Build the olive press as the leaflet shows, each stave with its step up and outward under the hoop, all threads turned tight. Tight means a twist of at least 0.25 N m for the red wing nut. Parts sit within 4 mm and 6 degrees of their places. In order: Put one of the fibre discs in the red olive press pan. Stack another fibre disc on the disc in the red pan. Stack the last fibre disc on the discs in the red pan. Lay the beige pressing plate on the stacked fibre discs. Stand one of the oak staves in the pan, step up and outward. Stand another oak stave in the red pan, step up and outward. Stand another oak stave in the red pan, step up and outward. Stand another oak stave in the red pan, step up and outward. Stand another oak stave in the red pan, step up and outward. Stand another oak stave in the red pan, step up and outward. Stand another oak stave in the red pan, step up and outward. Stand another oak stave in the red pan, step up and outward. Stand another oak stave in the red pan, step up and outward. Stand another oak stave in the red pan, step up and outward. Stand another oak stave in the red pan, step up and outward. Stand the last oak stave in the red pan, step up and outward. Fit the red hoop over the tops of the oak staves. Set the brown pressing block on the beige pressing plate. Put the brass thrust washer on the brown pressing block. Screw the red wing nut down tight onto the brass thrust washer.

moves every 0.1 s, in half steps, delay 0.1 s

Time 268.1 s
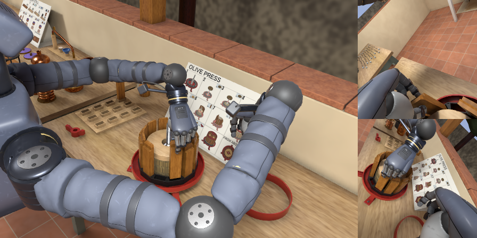C533 R550626415500600500474500597049t515503625i515590625m506544575r490540566l478539560e517605332 L509653440500600499475501597006t516469624i516441625m507455563r490457556l478459551e442622508

L498512500
L500516500
L500512502
hold
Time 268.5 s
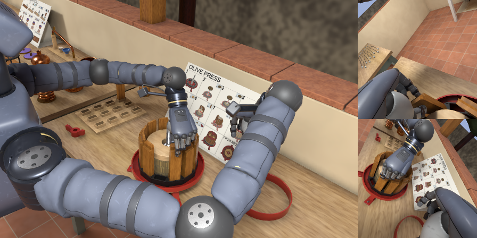C533 R550626415500600500474500597049t515503625i515590625m506544575r490540566l478539560e517605332 L509656440500600498475502597006t516469624i516441625m507455563r490457556l478459551e441623508

hold
hold
L500516500t501494499i501506499
L500528500t500499500i500501500
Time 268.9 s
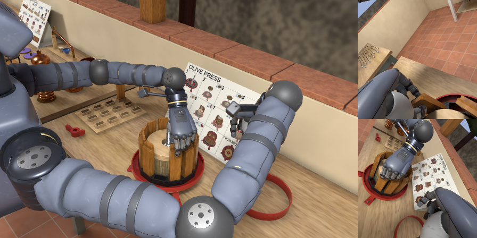C533 R550626415500600500474500597049t515503625i515590625m506544575r490540566l478539560e517605332 L509656440500600498475502597006t516469624i516441625m507455563r490457556l478459551e441624508

L500510500t500502500i500499500
L500474500499498498500t500503500i500497500
L498436501499496498500t500504500i500496500
L491414510500490500500t500507500i499490500m500500502r500501502l500501502e499450512
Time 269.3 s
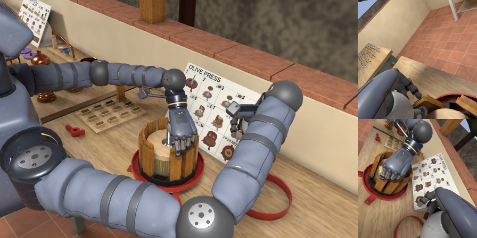C533 R550626415500600500474500597049t515503625i515590625m506544575r490540566l478539560e517605332 L509656440501600498474502596010t516472624i516439625m507455563r490457556l478459551e441625508

L476412540502470500500t500515500i499482500m500500504r500502504l500501504e469442544
L461422571500444500500t499516500i499480500m500500506r500501503l500501503
L448442601500424500500t500512500m499500506r500501506l501501505
L440460617500414500500t500506500m499500506r500501505l501501504
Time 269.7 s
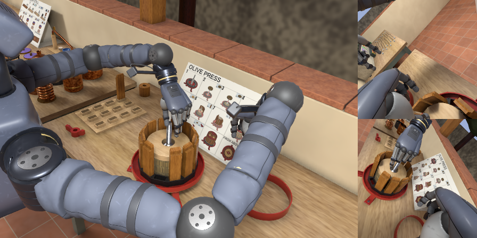C533 R550627414500600500474500597049t515503625i515590625m506544575r490540566l478539560e517605332 L503638451502600499447502585035t515487624i515420626m507455568r490459560l478460555e434614517

L436478625500408500500m500501505r500501505l501501504
L438492625500408502500r500500502
L442502626500410502500r500500502e384480547
L444508627500410502500r500500501
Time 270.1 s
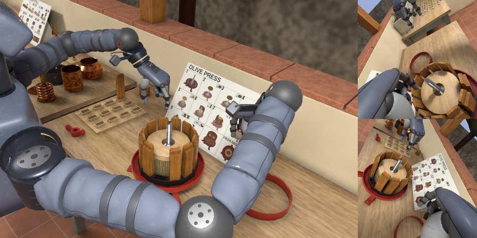C533 R550626415500600500474500597049t515503625i515590625m506544575r490540566l478539560e517605332 L490634478502600500406502534040t515491624i515416625m506456574r490460565l479461559e409609533

L444510629500412502500
L445514629500414502500
L447518629500416502500
L449522630500416502500
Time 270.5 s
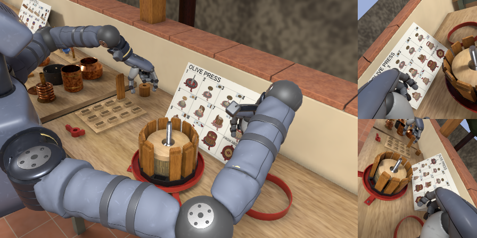C533 R550626415500600500474500597049t515503625i515590625m506544575r490540566l478539560e517605332 L478637505502600500405502470040t515491624i515416625m507456574r490460566l479461559e388607539

L449524630501416502500e452502503
L449526630501416502500e463502502
L449526630500418502500e473506500
L451528630500418502500e484510500
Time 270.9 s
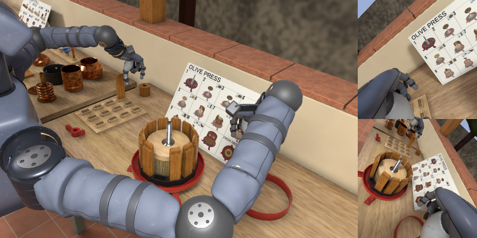C533 R550626415500600500474500597049t515503625i515590625m506544575r490540566l478539560e517604332 L467641533501600501439501421040t515491624i515416625m507456574r490460566l479461559e377608540

L451528630500418502500e498508500
L451528630500418502500e502508500
L451530630500418502500e512508501
L450532628501416502500e527508500
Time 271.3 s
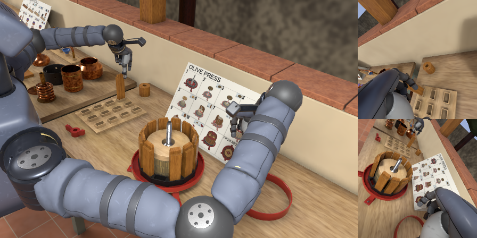C533 R550626415500600500474500597049t515503625i515590625m506544575r490540566l478539560e517605332 L456647561501600500495500400040t515491624i515416625m507456574r490460566l479461559e374610540

L451534624500418502500e537508500
L454536619500424502500e549512499
L461538598500436500500e548510499
L471540573502450500500
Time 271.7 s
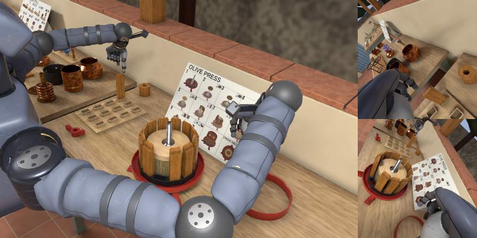C533 R550626415500600500474500597049t515503625i515590625m506544575r490540566l478539560e517605332 L446654587500600500550500413040t515491624i515416625m507456574r490460566l479461559e380612540

L484536542501470502500
L494532515500488502500
L501520502
hold
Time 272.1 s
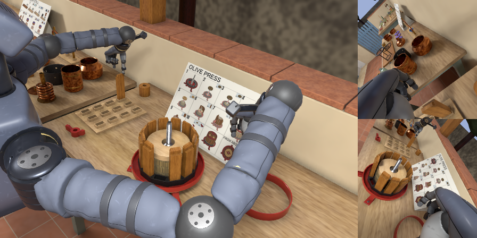C533 R550626415500600500474500597049t515503625i515590625m506544575r490540566l478539560e517605332 L443661595500600500566500425040t515491624i515416625m507456574r490460566l479461559e387614539

hold
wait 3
L500502498
hold
hold
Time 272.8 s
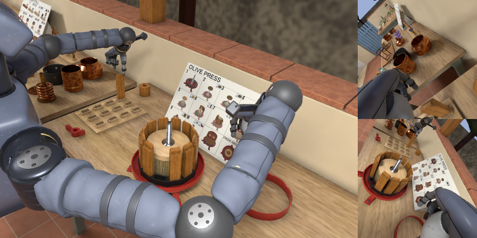C533 R550626415500600500474500597049t515503625i515590625m506544575r490540566l478539560e517605332 L443662594500600500565500424040t515491624i515416625m507456574r490460566l479461559e387614539

hold
L500510500t500492500i500508500
L500522500t500488500i500512500
L500536500t500489500i500512500
L498542500t500490500i500512500
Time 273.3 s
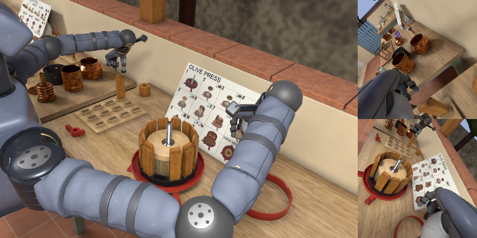C533 R550626415500600500474500597049t515503625i515590625m506544575r490540566l478539560e517605332 L443664594500600500565500424031t515485624i515422626m507456574r490460566l479461559e387615539

L498538501t500491500i501513500
L500528502t500491500i501512500
L500514500t500490500i501506500
Lt500499499i500503499
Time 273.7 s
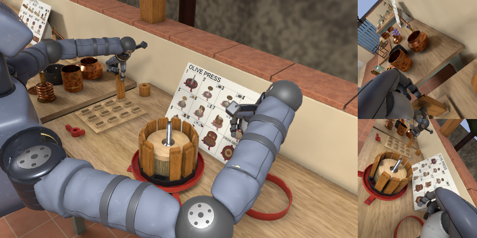C533 R550626415500600500474500597049t515503625i515590625m506544575r490540566l478539560e517605332 L443672595500600500565500424009t515472625i516439626m507456574r490460566l479461559e387619539

Lt500495499i501508498m500500499r500500499l500500499
L500498500t501492497i502513496m500500497r500500497l500500497
L500484500t501488497i502513496l501500497
L500468498500502500500t501486496m500500497r500500497
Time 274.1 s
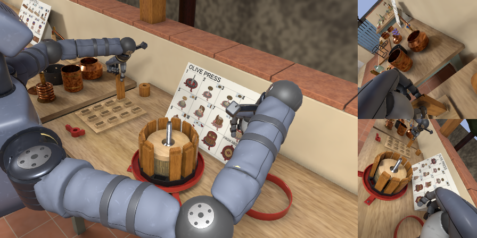C533 R550626415500600500474500597049t515503625i515590625m506544575r490540566l478539560e517605332 L443672595500600500565500424006t515471624i516442625m507456572r490460564l479461557e387619539

L504448484500510500500m500500497r500500497l501499497
L508432467500520500500m500500497
L519428437500540500500m500500497r500500497e458470505
Re501504502 L527432408500558500500i502512496m500500497r500499497l500500498e446470504
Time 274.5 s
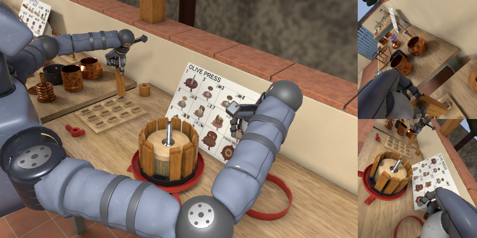C533 R550626415500600500474500597049t515503625i515590625m506544575r490540566l478539560e517605332 L444660590500600500557500418006t515470624i516442625m507456569r490460561l479460554e384616539

L532438386500570500500e448476502
L536444379500574500500t502488497m500500497r500499497l500499498e459482499
L539446376498576500500
L540452374498574501500
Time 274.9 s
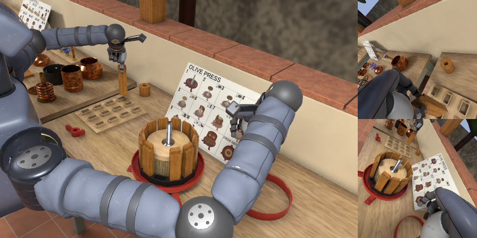C533 R550626415500600500474500597049t515503625i515590625m506544575r490540566l478539560e517605332 L452647566500600502509502400006t515470624i516442625m507456565r490459557l479460552e374610540

L540452374498574501500m500499498r499499499l500499499
L540454374498574500500
L540454372498574500500e515480499
L542454370498574500500r500498499e525476500
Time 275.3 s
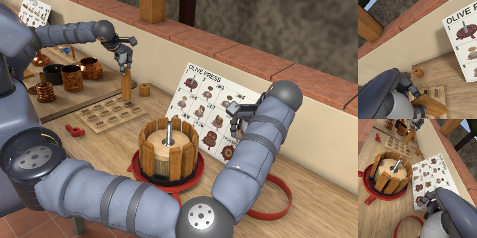C533 R550626415500600500474500597049t515503625i515590625m506544575r490540566l478539560e517605332 L460637539500600501456501410006t515470624i516442625m507455563r490458556l478458551e372608539

L542456370498576500500
L542458372498576500500
L542458370498576500500
L542460370498578500500
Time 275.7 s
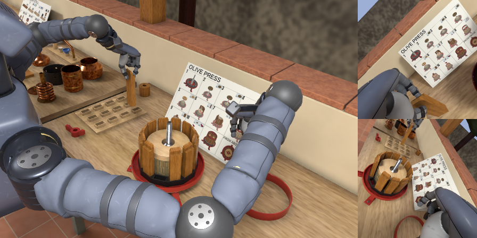C533 R550626415500600500474500597049t515503625i515590625m506544575r490540566l478539560e517605332 L468628512501600502415501447006t516470624i516442625m507455563r490457556l478458551e379604539

L543462368498580500500e566480491
L543464368498582501500
L541466368498586501500
L541470366498590500500
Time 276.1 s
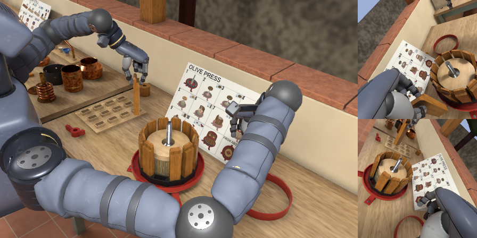C533 R550626415500600500474500597049t515503625i515590625m506544575r490540566l478539560e517605332 L476620484500600502400500503006t516470624i516442625m507455563r490457556l478458551e394600537

L543476366496594499500
L543484368496600499500
L542498372498604501500
L540512382498606501500
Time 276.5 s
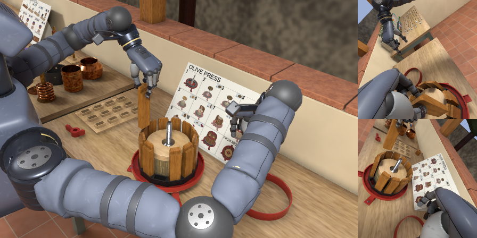C533 R550626415500600500474500597049t515503625i515590625m506544575r490540566l478539560e517605332 L485616456501600500426500568006t516470624i516442625m507455563r490457556l478458551e416601529

L536536399498608500500
Re500498500 L531560419496606499500e590548414
L527592453498592500500
L526612485499574498500
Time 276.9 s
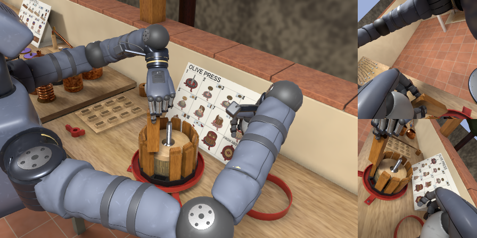C533 R550626415500600500474500597049t515503625i515590625m506544575r490540566l478539560e517605332 L492626436499600499495501600006t516470624i516442625m507455563r490457556l478458551e439609511

L519616515499550498500
L514602530500528500500
L510574529500512500500
L506544520e492516506
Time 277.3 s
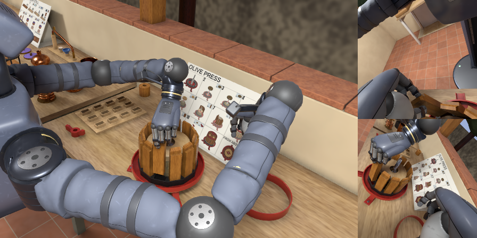C533 R550626415500600500474500597049t515503625i515590625m506544575r490540566l478539560e517605332 L496649439499600498527502596006t516470624i516442625m507455563r490457556l478458551e444622504

L502520511
hold
hold
hold
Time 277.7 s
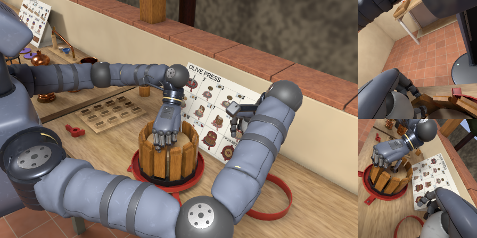C533 R550626415500600500474500597049t515503625i515590625m506544575r490540566l478539560e517605332 L497653441499600498527502596006t516470624i516442625m507455563r490457556l478458551e443625505

hold
hold
hold
hold
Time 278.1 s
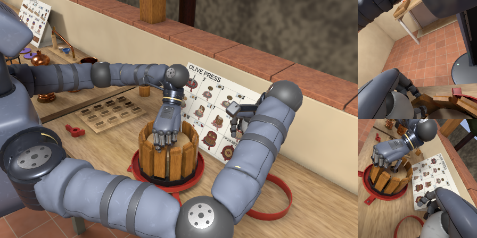C533 R550626415500600500474500597049t515503625i515590625m506544575r490540566l478539560e517605332 L497653441499600498527502596006t516470624i516442625m507455563r490457556l478458551e443625505

L499500498500498498500
L497502495499496498500
L497504495
L500504500
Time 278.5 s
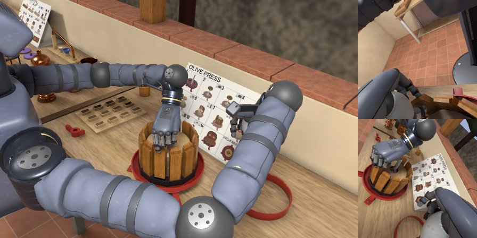C533 R550626415500600500474500597049t515503625i515590625m506544575r490540566l478539560e517605332 L497653440500600498525502597006t516470624i516442625m507455563r490457556l478458551e443625505

L500510500
L500518500
hold
hold
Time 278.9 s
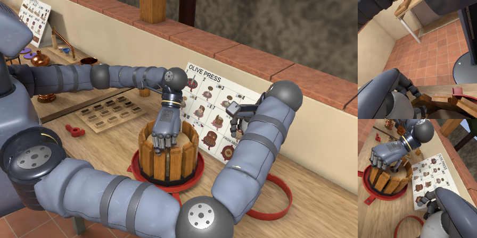C533 R550626415500600500474500597049t515503625i515590625m506544575r490540566l478539560e517605332 L497656440500600498525502597006t516470624i516442625m507455563r490457556l478458551e442627505

hold
Rt500504500i500495500 L500518500t501494498i501506498
L500530500t499500500i500501500
L498514500t500502500i500498500
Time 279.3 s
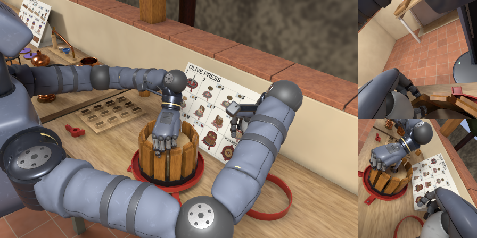C533 R550626415500600500474500597048t515504625i515589625m506544575r490540566l478539560e517605332 L497657440501600498525502597007t516470624i516442625m507455563r490457556l478458551e442628505

Rt500499500i500498500 L500482500t500502500i500497500
Rt500504500i500494500m500500498r500500499l501500499 L500454500t500503500i499496500
R501500502500502502500t500502500i499500500m500500499r500500501l501500500 L500436500t500507500i499490500m500500502r500501502l500501501
R510504519498512508500i500498500r500501500 L505424505499498496500t500515500i499482500m500499504r500504504l501503503
